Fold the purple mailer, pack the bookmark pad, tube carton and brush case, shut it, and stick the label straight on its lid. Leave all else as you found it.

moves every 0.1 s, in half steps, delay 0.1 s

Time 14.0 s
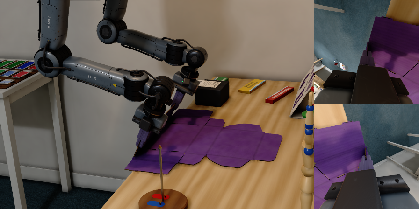C520 R477672622460588524417454530002e412601637 L507673702454588508583547469002e450602738

R498504500497502492500 L500500502497500492500
R479498505483500456500 L479496509483498456500
R467498509476500441500 L470496513476498441500
R471500507475502435500 L476496512476500437500
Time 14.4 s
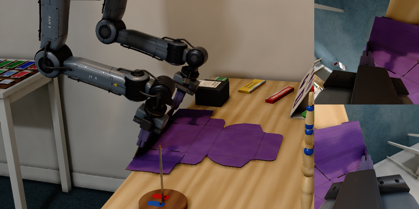C520 R476672623469593520412464532002e412601637 L505672703464593504588535467002e449602736

R477502506473502433500 L480498511475500435500
R485500506476486437500e362434396 L482498511478508437500
R498498502473452446500e412450354 L492496503483528442500
R516494501467424457500e464470340 L504496497492546447500
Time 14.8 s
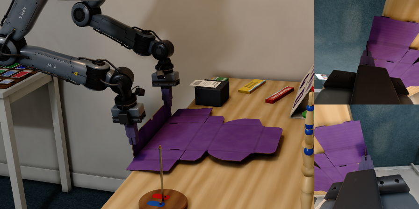C520 R472671625515599504405514526002e381588629 L501672705509599487591486461002e425587754

R525492506461414472500e511492363 L511494492501554455500
R524492508465422483500 L509494493507546467500
R515498506478456491500 L505496495505526483500
R504502501493486497500
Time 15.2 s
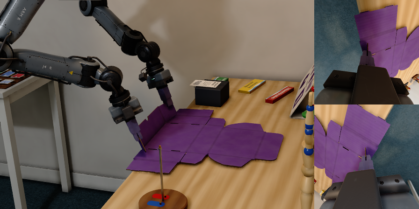C520 R476669626535593494411531467002e379585601 L502670703532593479564463433002e430581774

R502504500
hold
hold
R511502504490476504500 L506498497506514497500
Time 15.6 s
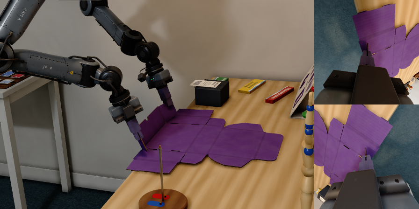C520 R476668626536593494412531465002e380585600 L502670703532592479563463432002e430581775

R525498514475442510500 L510494488515534494500
R532496523468420513500 L515492481521548493500
R533498529465414512500 L513492478523552492500
R528500534465416512500e601536458 L509494478521550491500
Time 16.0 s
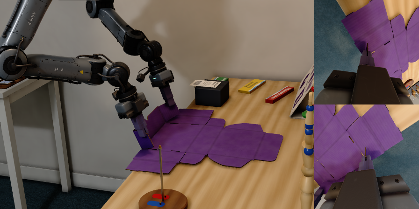C520 R481667630532594491435515426002e389590594 L504669700530594481541470414002e436584776

R522504539465416512500e612532464 L506496477521550491500
R517506542465416512500e618528475 L506496475521550491500
R509508543465416512500 L504496475521550491500
R503512544465416512500 L498496476521550491500
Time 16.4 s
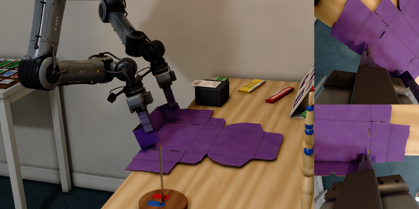C520 R484667638530594486492488401002e413597586 L506668694529595485503483401002e448589777

R497514543466416514500 L496498474521550491500
R492514540467422511500e629498508 L494500477519548491500
R489514532471430511500e636482501 L495498481517542491500
R489510522477444510500e609476495 L491500481517540493500
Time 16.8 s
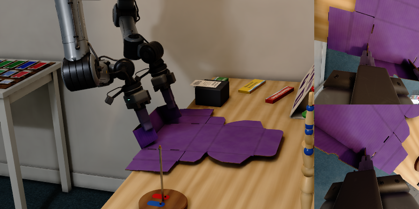C520 R482669646531593481551466421002e441599587 L505667689530595488466500406002e461594774

R502502498500502500500e518486473 L484500474523554492500
R518490475527566490500e422500456 L477504467531574489500
R518488459540594485500e359510466 L470508466532580487500
R513490453540596485500e334508488 L467510473532580487500e542520443
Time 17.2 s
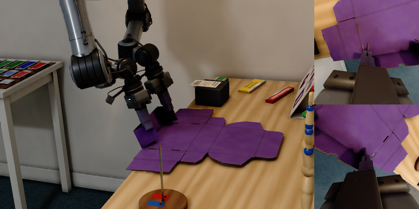C520 R484668645530594482536471411002e448595582 L501668684532594492428520434002e475599768

R502494451540596485500e331496505 L464512479532580487500e488516453
R496498448540598484500e337484518 L461514484532580487500e438510469
R491500459528574487500 L480506491513532494500e399500492
R495502481513534494500 L516492501483458507500e381486505
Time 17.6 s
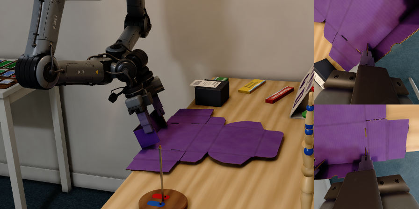C520 R484667634530595489467499406002e412595582 L494670680537593494407536489002e474602758

L541486518463410512500e406480519
R506502499500502500520 L545486527458396515520e435478526
R504502499500500500500 L538490536456396515500e438474532
R502502500500500498528 L529494542458396515528e424466528
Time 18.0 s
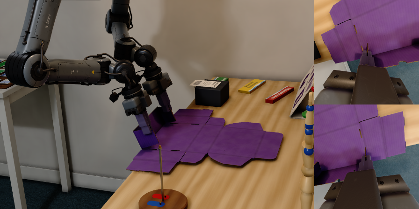C520 R483667633530595489459503409002e406593583 L502668684531595492433516428002e454598761

R492484501500498498500 L510480539465422510500
R481454505503498495500 L488454526478464503500
R476458504508498489500 L484456517479488497500e479458562
R482484499515496481500e455452448 L489482510473494494500e495450582
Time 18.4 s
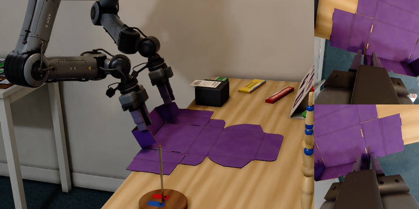C520 R481661634534594492460507409030e406592581 L502661691531594484472492404030e441591768

R484502501521494476500e458440438 L491500507467494493500e500446579
R484506499524492474500 L490504504463494494500e514450575
R478510501531490467500 L489508508452492491500e527448579
R472516500538488458500 L488510514440490489500
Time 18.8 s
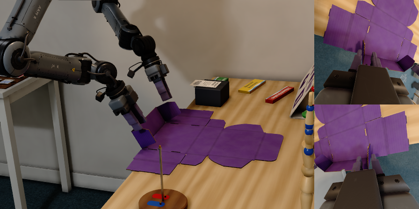C520 R477661634550586508467527410030e397581570 L501660693537585462476470408030e441580785

R463516498543486453500 L483510519432488491500
R461512496545486452500 L485508521430488491500
R463510494543486453500 L487508520432488491500
R463510494543488453500 L490506524431488489500
